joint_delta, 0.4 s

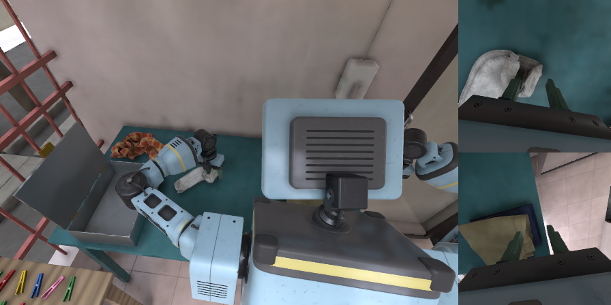R joints 131 57 -67 122 106 -110 67, 428 -264 903, 0 0 -100, 2 -100 0, 49. L joints 116 67 -79 107 96 -88 22, 495 339 748, -5 -17 -98, -29 -94 18, 48. Torso joints 232. Base. Camera -107 202 1569, 67 8 -74, 14 -99 2

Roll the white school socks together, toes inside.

L521475468556393462586500 B500500500
